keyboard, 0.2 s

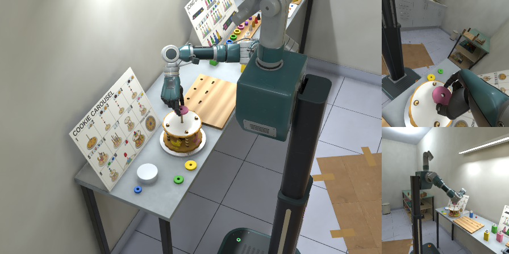R -72 1343 1408, 21 98 -3, -19 1 -98, 28, tips 15 17 124, 15 75 125, 7 45 63, -11 43 56, -22 42 51. Base. Camera 1530, -2 72 70, 100 2 0

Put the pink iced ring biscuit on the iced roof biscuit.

> d1 f2 x15
